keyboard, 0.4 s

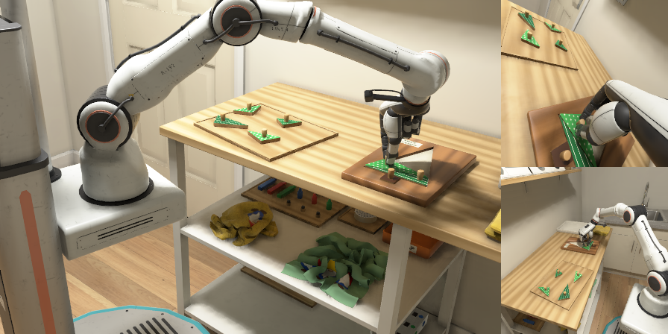R 360 590 1273, 3 100 1, 0 -1 100, 1, tips 22 51 177, 23 82 178, 9 64 89, -14 61 79, -31 59 72. Camera 639, 1 44 90, 100 -1 0

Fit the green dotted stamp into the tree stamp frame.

> a2 f2 thumb -2 -11 3 index -1 10 3
